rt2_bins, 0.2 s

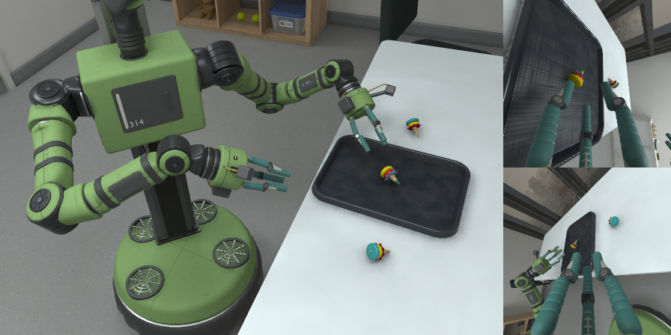R 479 204 945, 24 87 -43, 87 -38 -30, 23. L 348 534 836, 88 5 -47, 47 2 88, 48. Camera 1112 -62 1618, -70 23 -68, 35 93 -6

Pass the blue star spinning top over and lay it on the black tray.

0 128 128 128 128 128 128 198 117 127 144 128 128 128 134
